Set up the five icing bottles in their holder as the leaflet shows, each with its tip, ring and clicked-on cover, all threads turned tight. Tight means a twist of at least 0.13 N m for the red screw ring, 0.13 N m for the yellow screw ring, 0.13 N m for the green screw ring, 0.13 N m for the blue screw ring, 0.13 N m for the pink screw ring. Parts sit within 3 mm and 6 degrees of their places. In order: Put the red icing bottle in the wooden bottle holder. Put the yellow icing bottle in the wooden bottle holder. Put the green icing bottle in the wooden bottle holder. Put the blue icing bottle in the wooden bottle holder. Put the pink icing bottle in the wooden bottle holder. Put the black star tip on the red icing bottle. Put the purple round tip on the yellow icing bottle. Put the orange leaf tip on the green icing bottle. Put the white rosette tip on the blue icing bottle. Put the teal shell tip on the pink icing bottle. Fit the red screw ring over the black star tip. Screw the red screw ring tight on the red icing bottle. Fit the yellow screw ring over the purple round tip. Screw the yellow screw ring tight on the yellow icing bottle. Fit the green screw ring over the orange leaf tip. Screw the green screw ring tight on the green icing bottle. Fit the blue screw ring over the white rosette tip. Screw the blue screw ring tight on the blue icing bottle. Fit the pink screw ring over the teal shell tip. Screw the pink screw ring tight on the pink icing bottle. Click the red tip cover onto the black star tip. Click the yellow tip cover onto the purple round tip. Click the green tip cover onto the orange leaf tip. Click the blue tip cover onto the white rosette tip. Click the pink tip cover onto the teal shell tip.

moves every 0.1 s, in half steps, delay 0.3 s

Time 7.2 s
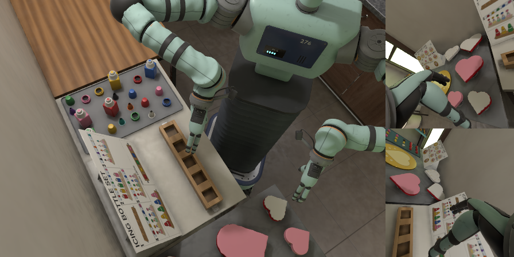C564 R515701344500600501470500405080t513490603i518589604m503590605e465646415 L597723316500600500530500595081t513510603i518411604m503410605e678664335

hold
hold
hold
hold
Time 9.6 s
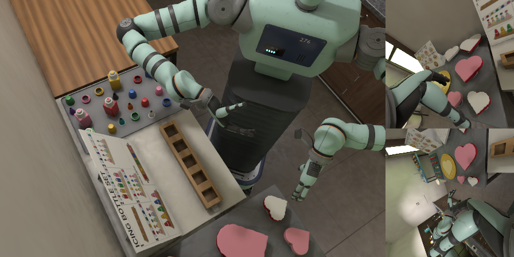C564 R543669341573443463545581463080t513490603i518589604m503590605e462687428 L597723317500600500530500595081t513510603i518411604m503410605e678664335

R283594521562564368500e528552592
R297620554556564372500e534544594
R321638587551564379500e536532594
R353640613547564385500e538520592
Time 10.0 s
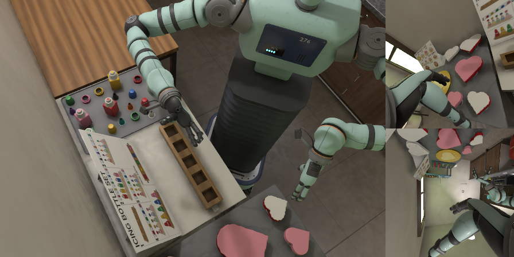C564 R496672332480449416588528462080t513490603i518589604m503590605e465699447 L597723317500600500530500595081t513510603i518411604m503410605e678664335

R386634633542562391500e539512588
R417620645536558400500e539502582
R445602648533556410500e539496576
R467582644529552420500e536490568
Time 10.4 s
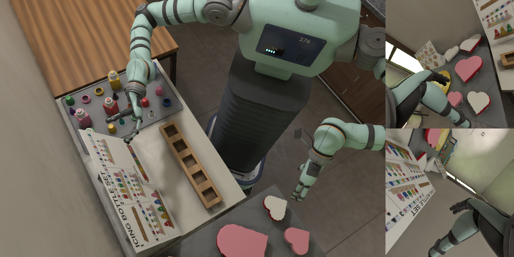C564 R454704350430529435561477424080t513490603i518589604m503590605e472704468 L597723317500600500530500595081t513510603i518411604m503410605e678664335

R484560633526548428500e532482562
R499542620520542439500e529478552
R506528604517536449500e525476547
R509516588515530457500e520478537
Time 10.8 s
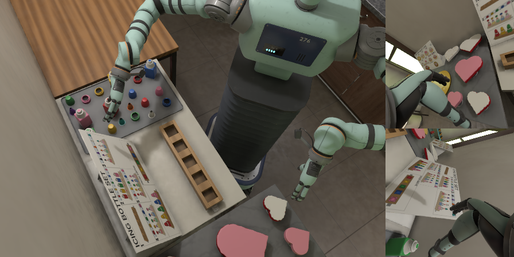C564 R441729383453584474505474404080t513490603i518589604m503590605e480703486 L597723317500600500530500595081t513510603i518411604m503410605e678664335

R510506570512524467500e516480529
R509500552509516475500e511482521
R508500534505510484500e507488514
R505498518504506492500e502492506
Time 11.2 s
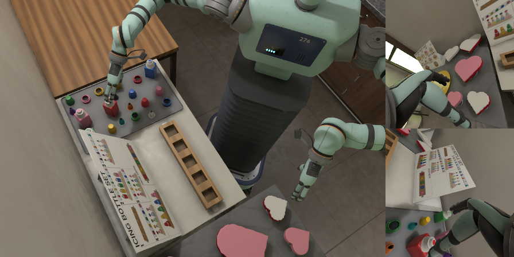C564 R443737406487599495471491405080t513490603i518589604m503590605e486699496 L597723317500600500530500595081t513510603i518411604m503410605e678664335

hold
hold
hold
hold
